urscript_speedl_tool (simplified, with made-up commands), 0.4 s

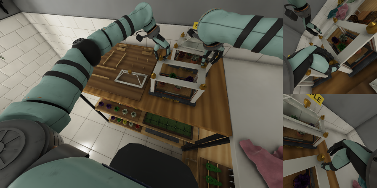R 293 320 379, 0 100 0, 95 0 32, 36, tips 12 15 104, 18 64 106, 3 64 105. L 89 343 467, 0 100 0, -95 0 32, 20, tips 25 -23 103, 20 -59 105, 3 -54 104. Base. Head 20 47. Camera 492, -5 83 55, 100 6 0

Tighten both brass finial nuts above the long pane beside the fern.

right: speedl(in_tool([0.006, 0.000, 0.007, 0.00, 0.00, 0.00]), a=5)
right: rq_move(160)
right: set_thumb([0.000, 0.011, 0.000])
right: set_index([0.000, -0.009, 0.000])
right: set_middle([0.000, -0.003, 0.000])
left: speedl(in_tool([0.000, 0.000, 0.000, 0.00, 0.00, 0.00]), a=5)
left: rq_move(239)
left: set_thumb([-0.002, -0.006, -0.003])
left: set_index([0.000, 0.000, 0.000])
left: set_middle([0.000, 0.000, 0.000])
set_base([0.000, 0.000, 0.000])
set_head([0.00, 0.00])
